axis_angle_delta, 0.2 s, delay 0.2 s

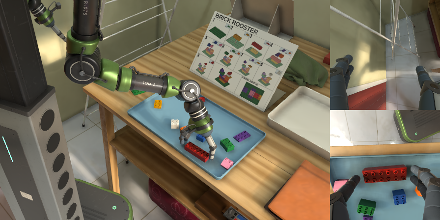R 173 -500 38, 0 0 -100, 33 94 0, 106, tips 0 -62 146, 12 61 147, -12 61 147. L 487 281 193, 66 10 -74, -42 -78 -47, 126, tips 0 75 145, 12 -74 147, -12 -74 147. Base. Camera -657 -661 951, 71 25 -66, 36 -93 4

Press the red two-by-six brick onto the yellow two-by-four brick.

right position: 0.0 0.0 -1.5; rotation: -0.69 -0.67 -0.27 0.2; gripper: 9.5; thumb: 0.0 0.6 0.0; index: 0.0 -0.6 0.0; middle: 0.0 -0.7 0.0
left position: 0.0 0.0 0.0
base: 0.0 0.0 0.0
